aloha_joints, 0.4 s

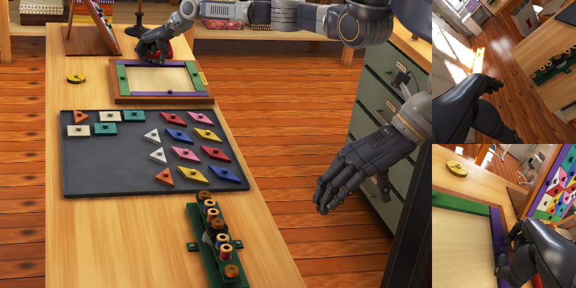R joints 69 76 -87 21 97 -39 -22, 497 -751 18, 5 -4 -100, 83 -55 7, 7, tips 18 31 106, 18 61 108, 6 44 66, -10 41 59, -21 41 53. L joints -95 -67 142 126 79 -112 21, 335 347 252, 0 0 -100, -100 0 0, 96, tips 15 12 123, 21 -106 124, 4 -106 125, -13 -107 122, -28 -104 102. Torso joints 548. Base. Camera 812 1149 827, -25 -84 -49, -97 23 10
[-1.650, -1.163, 2.487, 2.206, 1.387, -1.957, 0.365, 1.00, 0.015, 0.012, 0.123, 0.021, -0.106, 0.124, 0.004, -0.106, 0.125, -0.013, -0.107, 0.122, -0.028, -0.104, 0.102, 1.199, 1.332, -1.520, 0.363, 1.689, -0.680, -0.389, 0.07, 0.018, 0.031, 0.106, 0.018, 0.061, 0.108, 0.006, 0.044, 0.066, -0.010, 0.041, 0.059, -0.021, 0.041, 0.053, 0.548, 0.000, 0.000, 0.000]

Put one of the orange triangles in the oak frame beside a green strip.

[-1.648, -1.158, 2.484, 2.208, 1.383, -1.955, 0.362, 1.00, 0.015, 0.012, 0.123, 0.021, -0.106, 0.124, 0.004, -0.106, 0.125, -0.013, -0.107, 0.122, -0.028, -0.104, 0.102, 1.247, 1.403, -1.613, 0.517, 1.653, -0.698, -0.203, 0.10, 0.018, 0.029, 0.106, 0.018, 0.064, 0.108, 0.006, 0.044, 0.071, -0.010, 0.041, 0.060, -0.021, 0.039, 0.056, 0.549, 0.000, 0.000, 0.000]
